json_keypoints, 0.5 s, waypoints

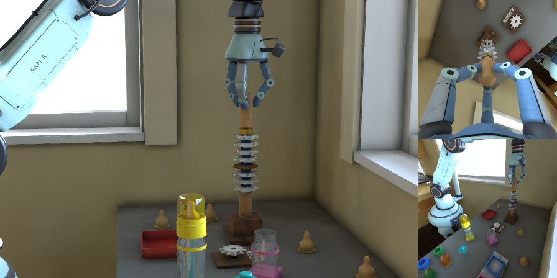R 534 164 1092, 0 0 -100, -100 2 0, 24, tips 0 -20 146, 17 10 146, -18 11 146. Camera 77 -1182 1261, 26 95 -18, 96 -27 0
{"arm": {"points": [533.8, 163.9, 1212.0, 556.0, 163.2, 1092.0, 511.6, 164.3, 1092.0], "thumb": [0.0, -19.7, 146.1], "index": [16.9, 10.2, 146.2], "middle": [-18.4, 10.6, 146.3]}}

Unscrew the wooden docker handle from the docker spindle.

{"arm": {"points": [533.7, 164.1, 1212.1, 548.8, 164.4, 1092.1, 518.5, 163.6, 1092.1], "thumb": [0.0, -16.7, 145.1], "index": [13.9, 8.2, 144.2], "middle": [-14.4, 8.6, 144.3]}}
